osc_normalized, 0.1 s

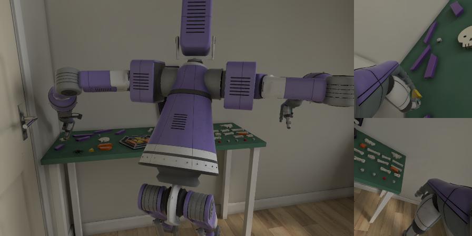R 360 -406 161, 0 0 -100, 98 17 0, 72, tips 15 -12 123, 15 106 124, 6 44 74, -10 40 66. L 144 717 42, -11 24 -97, -91 -41 0, 10, tips 15 -29 124, 16 -65 125, 7 -44 67, -10 -41 59. Base. Camera -866 -209 469, 93 27 -25, 28 -96 1

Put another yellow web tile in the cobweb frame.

[0.000, 0.000, 0.000, 0.000, 0.000, 0.000, -0.49, 0.000, 0.000, 0.000, 0.000, 0.000, 0.000, 0.000, 0.000, 0.000, 0.000, 0.000, 0.000, 0.004, -0.005, 0.007, 0.000, 0.000, 0.000, 1.00, 0.000, 0.000, 0.000, 0.000, 0.000, 0.000, 0.000, 0.000, 0.000, 0.000, 0.000, 0.000, 0.000, 0.000, 0.000]
